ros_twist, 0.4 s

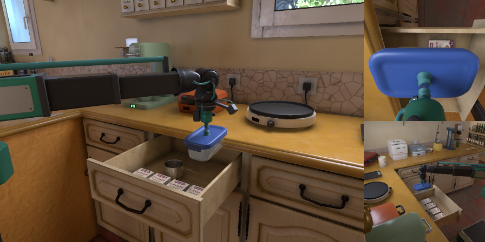R 473 664 231, 0 6 -100, 24 -97 -6, 0. Camera 838 -30 523, -53 79 -29, 83 55 -2

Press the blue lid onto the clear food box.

twist: {linear: {x: 0.001, y: 0.008, z: -0.207}, angular: {x: 0.00, y: 0.00, z: 0.00}}
gripper: {position: 0.000}
